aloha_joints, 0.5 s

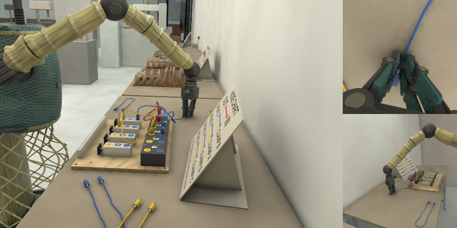R joints 124 -9 18 75 -15 -53 149, 858 20 20, -4 -5 -100, -85 53 1, 13. Torso joints 582. Base. Camera 747 -1374 501, 2 94 -33, 100 -1 3
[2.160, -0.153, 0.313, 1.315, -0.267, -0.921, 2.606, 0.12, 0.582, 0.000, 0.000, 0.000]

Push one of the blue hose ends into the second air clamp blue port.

[2.214, -0.110, 0.368, 1.380, -0.360, -0.929, 2.408, 0.06, 0.581, 0.000, 0.000, 0.000]
